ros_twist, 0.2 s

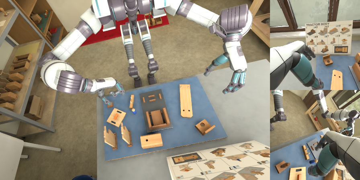R 716 -194 147, 26 16 -95, -42 91 4, 44, tips 22 14 153, 21 102 155, 9 54 93. L 784 289 210, 14 -40 -91, -93 -36 1, 92, tips 21 -2 153, 30 -114 155, 6 -114 154. Base. Camera 1094 -40 771, -54 -6 -84, 15 97 -17

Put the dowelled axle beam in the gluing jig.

right_twist: {linear: {x: -0.019, y: 0.049, z: -0.037}, angular: {x: 0.12, y: -0.23, z: 0.64}}
right_gripper: {position: 0.043}
right_thumb: {thumb_x: 0.000, thumb_y: 0.000, thumb_z: 0.000}
right_index: {index_x: 0.000, index_y: 0.000, index_z: 0.000}
right_middle: {middle_x: 0.000, middle_y: 0.000, middle_z: 0.000}
left_twist: {linear: {x: 0.000, y: 0.000, z: 0.000}, angular: {x: 0.00, y: 0.00, z: 0.00}}
left_gripper: {position: 0.092}
left_thumb: {thumb_x: 0.000, thumb_y: 0.000, thumb_z: 0.000}
left_index: {index_x: 0.000, index_y: 0.000, index_z: 0.000}
left_middle: {middle_x: 0.000, middle_y: 0.000, middle_z: 0.000}
cmd_vel: {linear: {x: 0.000, y: 0.000}, angular: {z: 0.00}}
